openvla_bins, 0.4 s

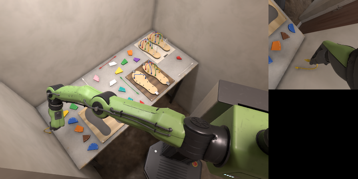R -429 191 896, -61 46 64, 42 88 -24, 0, tips 16 42 126, 17 56 127, 7 44 68, -10 41 60. Base. Camera 1105, 1 -49 -87

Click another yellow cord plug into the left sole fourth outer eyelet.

144 140 112 128 94 81 0 128 128 128 128 128 128 128 128 128 128 128 128 128 128 128
